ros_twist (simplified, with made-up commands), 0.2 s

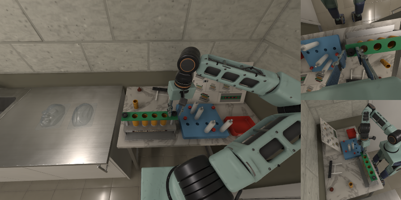R 331 -3 192, 0 0 -100, -10 99 0, 37. Base. Camera -1 132 647, 68 -2 -74, -3 -100 0

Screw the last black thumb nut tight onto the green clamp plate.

twist: {linear: {x: -0.004, y: 0.000, z: -0.001}, angular: {x: 0.00, y: 0.00, z: 0.03}}
gripper: {position: 0.037}
cmd_vel: {linear: {x: 0.000, y: 0.000}, angular: {z: 0.00}}
